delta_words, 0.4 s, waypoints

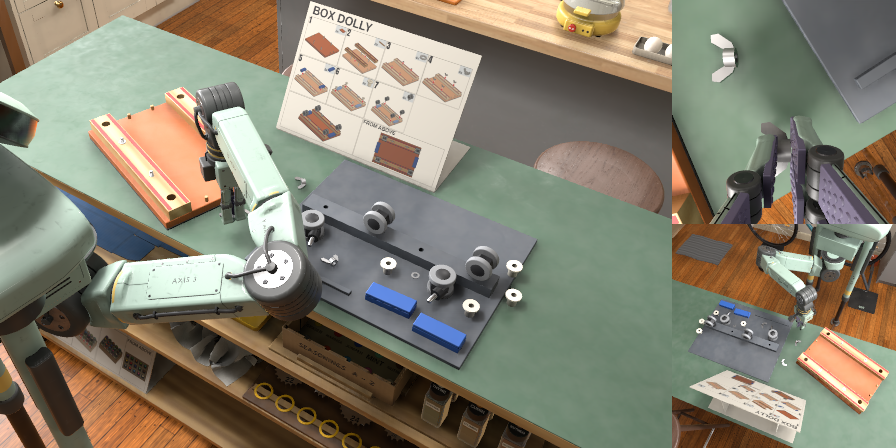R -181 940 1005, 0 100 0, 39 0 -92, 8. Base. Camera 1894, 2 69 72, 100 -2 0

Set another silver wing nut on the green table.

R left 6 down 42 away 6 ccw 4 close 8 B500500500
